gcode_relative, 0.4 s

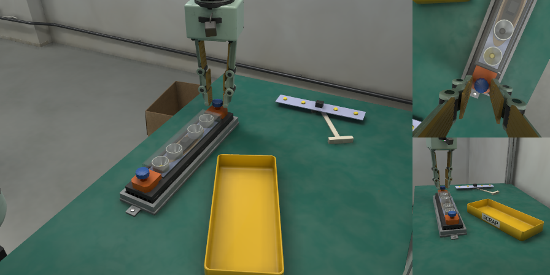R 527 -490 93, 0 0 -100, -23 97 0, 35. Camera -242 -914 578, 70 42 -57, 49 -87 -4

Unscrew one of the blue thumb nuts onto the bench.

G91 G1 X0.0 Y0.0 Z0.0 A0.0 B0.0 C0.0 S21.4
